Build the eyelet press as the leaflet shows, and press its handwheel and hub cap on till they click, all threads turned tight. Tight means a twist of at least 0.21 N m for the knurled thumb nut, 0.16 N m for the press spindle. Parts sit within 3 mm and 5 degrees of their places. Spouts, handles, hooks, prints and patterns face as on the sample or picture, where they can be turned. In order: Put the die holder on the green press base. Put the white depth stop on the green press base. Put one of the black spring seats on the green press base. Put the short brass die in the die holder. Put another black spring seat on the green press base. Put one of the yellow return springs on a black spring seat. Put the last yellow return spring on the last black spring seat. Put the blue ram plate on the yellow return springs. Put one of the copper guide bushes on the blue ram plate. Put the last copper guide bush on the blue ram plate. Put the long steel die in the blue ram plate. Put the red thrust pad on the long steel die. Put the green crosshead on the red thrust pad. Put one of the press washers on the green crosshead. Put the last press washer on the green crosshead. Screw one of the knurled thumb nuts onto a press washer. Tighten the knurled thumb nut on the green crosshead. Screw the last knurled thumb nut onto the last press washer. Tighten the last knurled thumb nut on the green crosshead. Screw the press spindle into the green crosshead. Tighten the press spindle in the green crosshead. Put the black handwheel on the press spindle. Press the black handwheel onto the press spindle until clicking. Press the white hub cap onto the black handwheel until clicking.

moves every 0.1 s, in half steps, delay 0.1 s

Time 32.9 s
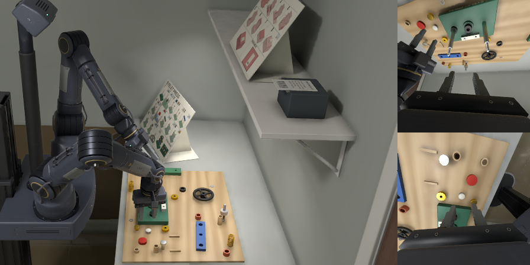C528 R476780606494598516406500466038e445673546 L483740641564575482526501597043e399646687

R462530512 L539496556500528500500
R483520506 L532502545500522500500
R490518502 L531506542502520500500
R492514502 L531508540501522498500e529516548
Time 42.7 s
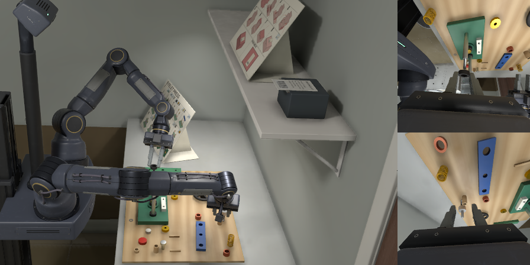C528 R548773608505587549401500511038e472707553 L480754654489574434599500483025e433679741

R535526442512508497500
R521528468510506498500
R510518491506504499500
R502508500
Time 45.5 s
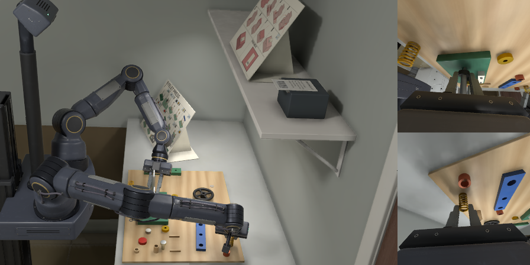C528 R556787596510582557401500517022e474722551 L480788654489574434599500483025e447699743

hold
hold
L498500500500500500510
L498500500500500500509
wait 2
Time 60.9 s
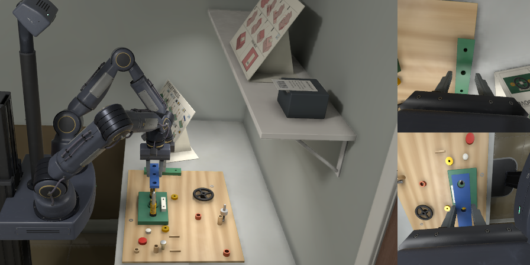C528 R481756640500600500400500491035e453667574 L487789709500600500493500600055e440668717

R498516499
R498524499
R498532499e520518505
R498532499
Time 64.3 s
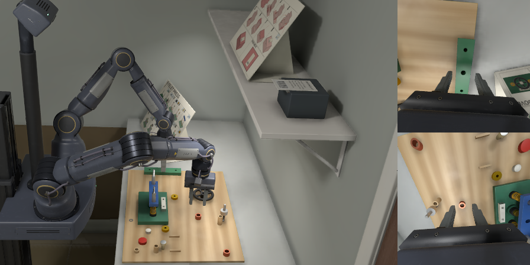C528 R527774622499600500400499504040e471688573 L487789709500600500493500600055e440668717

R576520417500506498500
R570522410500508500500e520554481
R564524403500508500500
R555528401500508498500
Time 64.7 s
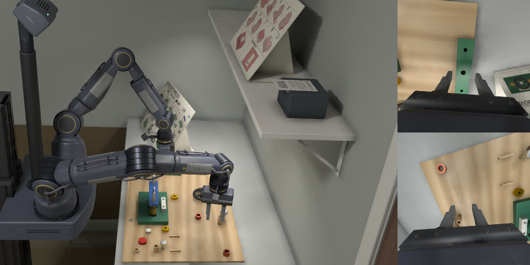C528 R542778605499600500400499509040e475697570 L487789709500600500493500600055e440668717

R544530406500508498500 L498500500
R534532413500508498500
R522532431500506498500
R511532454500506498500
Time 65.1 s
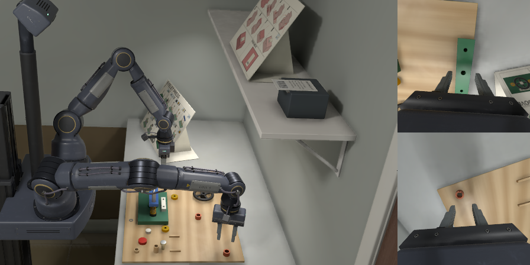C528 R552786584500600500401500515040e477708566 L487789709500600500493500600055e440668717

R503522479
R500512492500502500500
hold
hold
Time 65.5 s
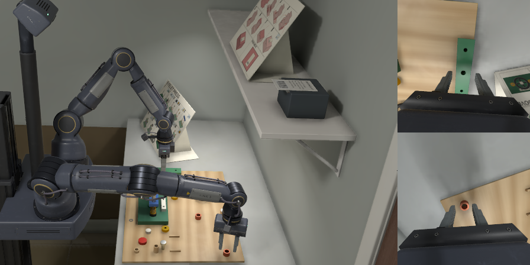C528 R552789581500600500401500517040e478711565 L487789709500600500493500600055e440668717

hold
hold
hold
R497496503
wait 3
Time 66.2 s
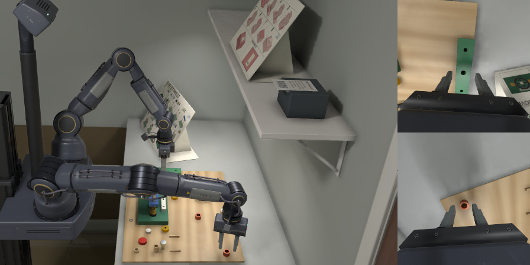C528 R552789582500600500401500517040e478710565 L487789709500600500493500600055e440668717

R496508501
R496516501
R496526501
R496526501500500500479
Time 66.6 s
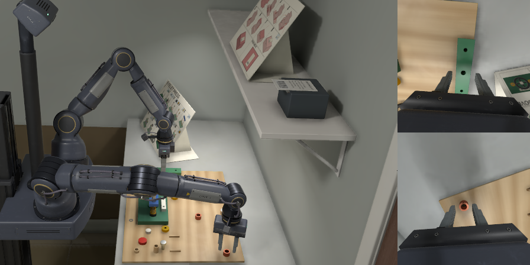C528 R552791582500600500401500517040e478711565 L487789709500600500493500600055e440668717

R496520501
R498508499
hold
hold
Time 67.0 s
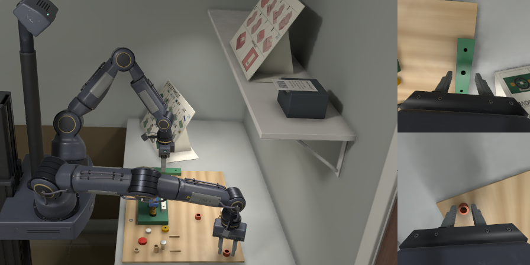C528 R552795582500600500401500517029e478713565 L487789709500600500493500600055e440668717

hold
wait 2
R498490500
R495480503
R484464510
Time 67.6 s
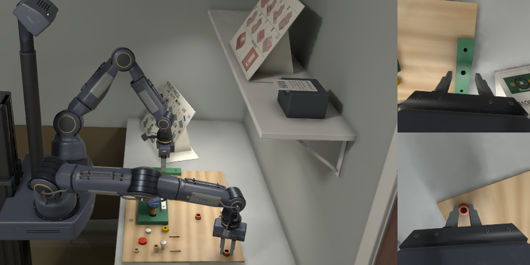C528 R552793582500600500401500517023e478712565 L487789709500600500493500600055e440668717

R470452518
R450442529e474438478
R434438540e467432475
R424438548
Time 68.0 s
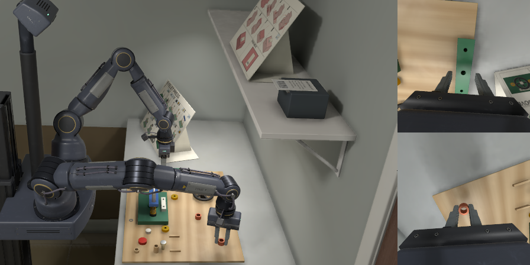C528 R545784586500600500401500517023e475703562 L487789709500600500493500600055e440668717

R418442552
R416446552
R418448550
R416448552
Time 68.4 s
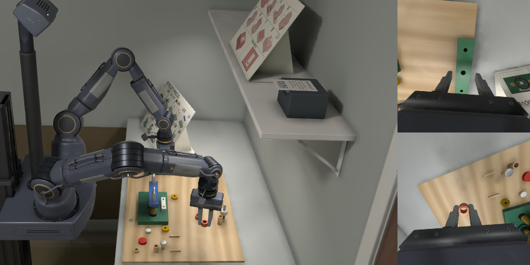C528 R529773597500600500401500517023e466688559 L487789709500600500493500600055e440668717

R417450554
R415452555
R414456553
R414458553
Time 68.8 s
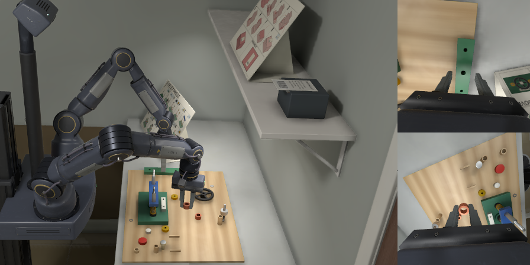C528 R512763607500600500401500517023e457676560 L487789709500600500493500600055e440668717

R414458553
R414462553e467468508
R416468552e471474509
R424478548
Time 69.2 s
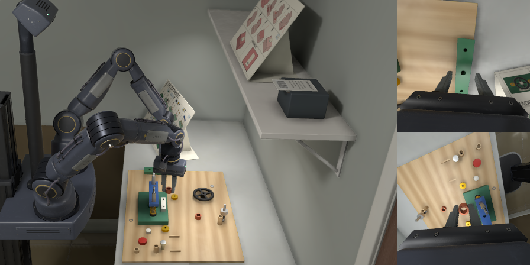C528 R494755618500600500401500517023e449667562 L487789709500600500493500600055e440668717

R436488539
R457502525
R477512514
R489512505
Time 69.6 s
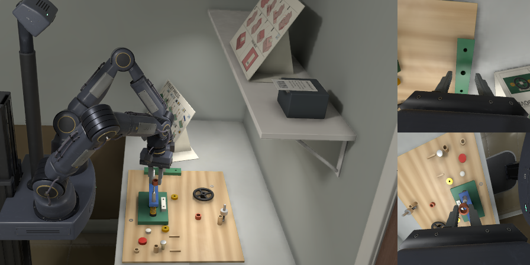C528 R483754625500600500401500517023e445663564 L487789709500600500493500600055e440668717

hold
hold
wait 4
R500500500
hold
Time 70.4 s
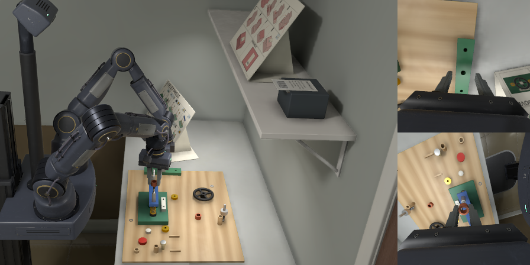C528 R482755626500600500401500517023e445663565 L487789709500600500493500600055e440668717

hold
R498498499
hold
R498502499
R498506500
R500512500
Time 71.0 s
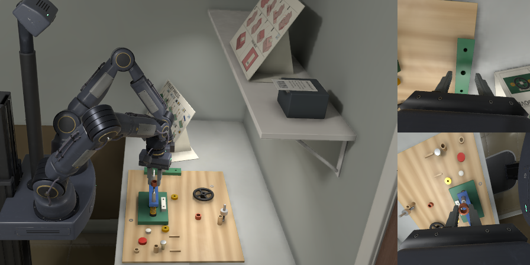C528 R483755626500600500401500517023e446664565 L487789709500600500493500600055e440668717

R500514500
R498522499
R498534499
R498538500
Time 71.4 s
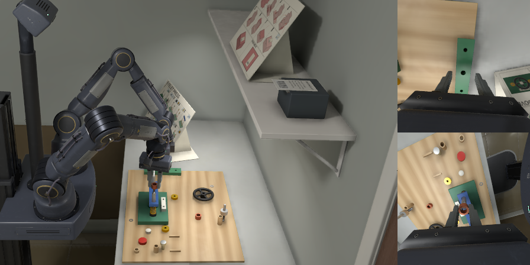C528 R483760626500600500401500517023e448665566 L487789709500600500493500600055e440668717

R498536500
R498536499
R498542499
R498540499
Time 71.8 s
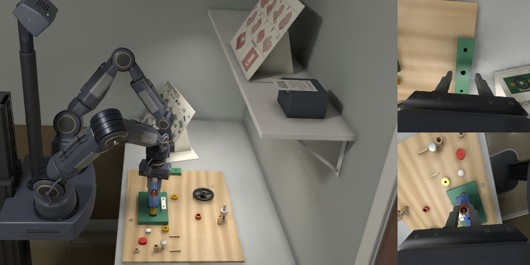C528 R483767626500600500401500517023e451667567 L487789709500600500493500600055e440668717

R498530500
R498516500
hold
R498500499
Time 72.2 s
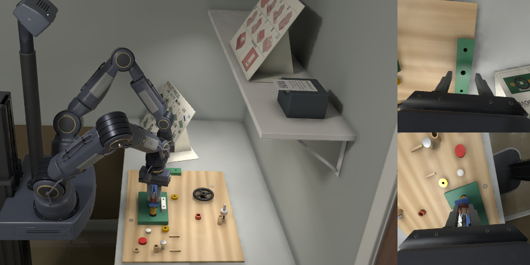C528 R483773626500600500401500517023e455670568 L487789709500600500493500600055e440668717

hold
hold
R498500500500500500510
R498500500500500500509
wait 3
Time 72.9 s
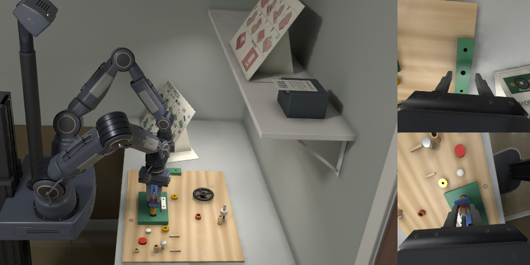C528 R483774626500600500401500517033e455670568 L487789709500600500493500600055e440668717

hold
R498490499
R500474498
R500452498
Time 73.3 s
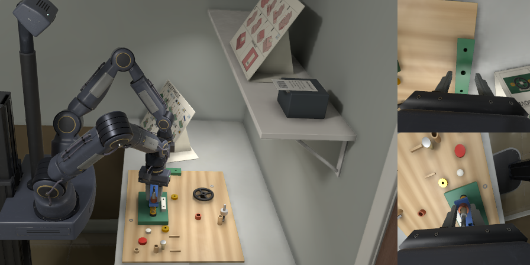C528 R483773626500600500401500517032e454670568 L487789709500600500493500600055e440668717

R498434499e472480487
R502420500502502500500e467478484
R509414502504506499500e465478484
R523424502506508499500
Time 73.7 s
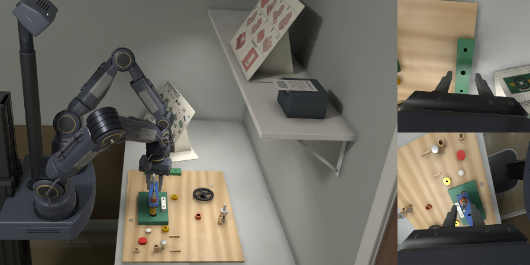C528 R484756626500600502402500519032e446664564 L487789709500600500493500600055e440668717

R536450505508510498500
R555484507508510498509
R575514510508510498500
R583540512508510498500
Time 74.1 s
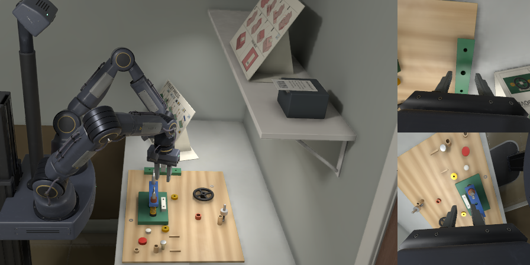C528 R492751627502600506403500525032e446664564 L487789709500600500493500600055e440668717

R585558511508510498500
R579568511507510496500
R577574509507510496500
R570576509507510496500
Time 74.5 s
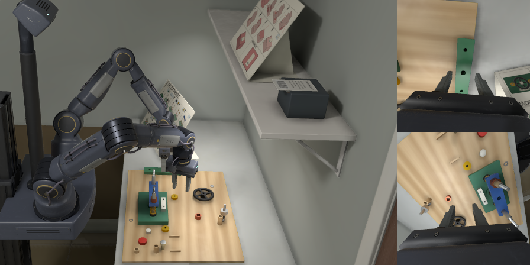C528 R510763629503599511405500531041e458674567 L487789709500600500493500600055e440668717

R566580508507510496500e553566513
R560582508507510496500e548568510
R551578506507510496500
R536564503507508496500
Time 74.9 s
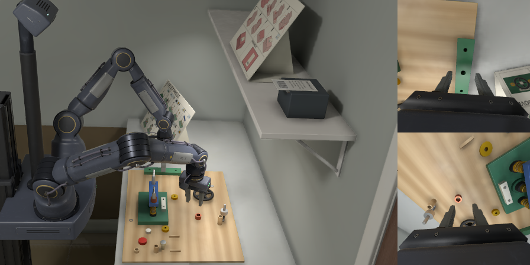C528 R524781631506599516408499539041e471690571 L487789709500600500493500600055e440668717

R519548501505508497500
R507528502503506497500
hold
R498500500501500498500
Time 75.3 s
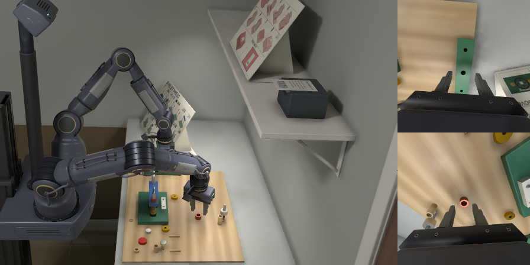C528 R527788632508598518409500542041e473694571 L487789709500600500493500600055e440668717

R498498499
hold
hold
R498508499
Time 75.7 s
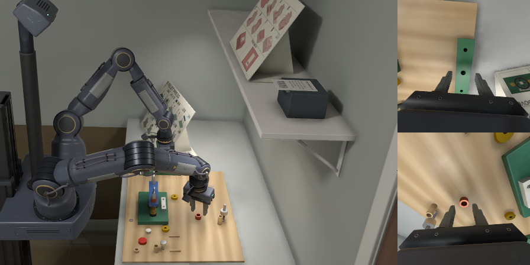C528 R527788632509598519409500542041e473694571 L487789709500600500493500600055e440668717

R496516499
R496526499
R496526501500500500478
R498520500
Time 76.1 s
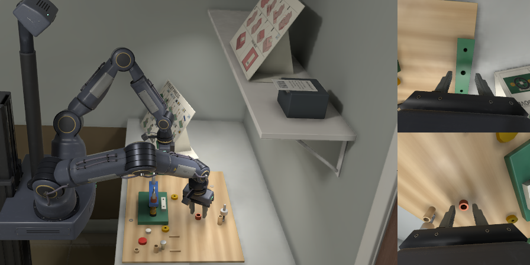C528 R527792632509598519409500542041e474695571 L487789709500600500493500600055e440668717

hold
R498502499
hold
hold
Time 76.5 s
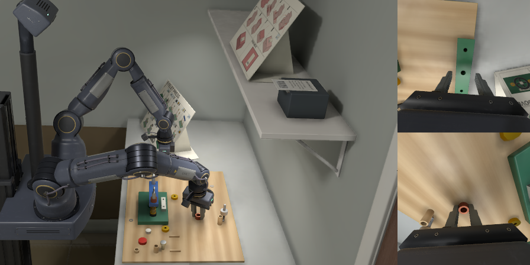C528 R527794632509598519409500542023e475696572 L487789709500600500493500600055e440668717

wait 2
R500490500
R496480501
R487458505
R472442513
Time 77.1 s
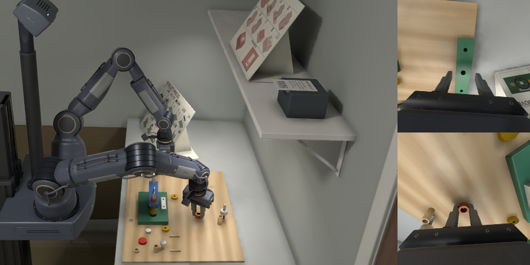C528 R526792632509598519409500542023e474696572 L487789709500600500493500600055e440668717

R456428522
R441426529
R432426534e465446501
R426428535
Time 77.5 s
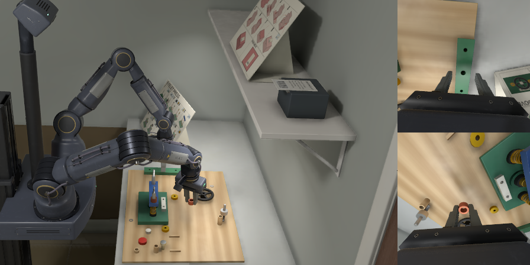C528 R515776638509598519409500542023e467682572 L487789709500600500493500600055e440668717

R426434535
R425436538
R423438538
R421440539
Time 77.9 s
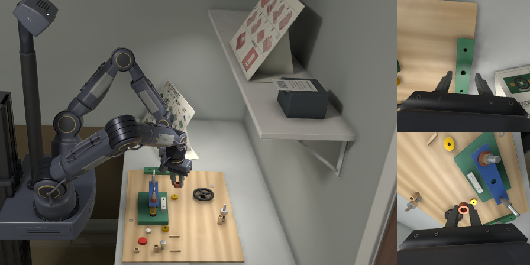C528 R502764644509598519409500542023e460674573 L487789709500600500493500600055e440668717

R423446538
R425452538
R432464532
R442480525
